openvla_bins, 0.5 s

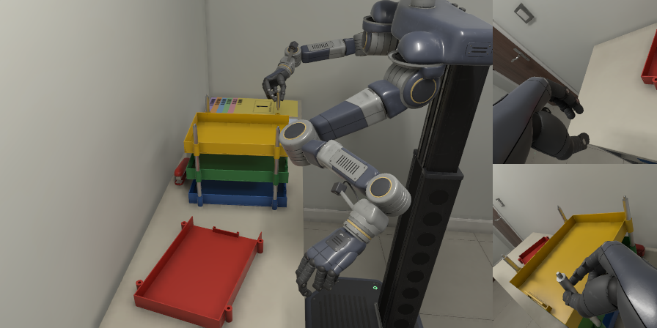R 115 -240 1495, 19 87 -46, -98 12 -18, 1, tips 15 35 124, 16 59 126, 7 43 67, -10 42 61, -22 40 55. L 140 249 842, -15 89 43, 86 -10 50, 28, tips 15 -25 125, 24 -68 126, 7 -69 125, -10 -41 66, -22 -39 60. Base. Camera 868, 0 -86 -52

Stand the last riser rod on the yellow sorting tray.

127 141 135 130 126 131 0 128 128 128 128 128 128 128 128 128 128 128 128 128 128 128 128 128 128 128 128 128 73 128 128 128 128 128 128 128 128 128 128 128 128 128 128 128 128 128 128
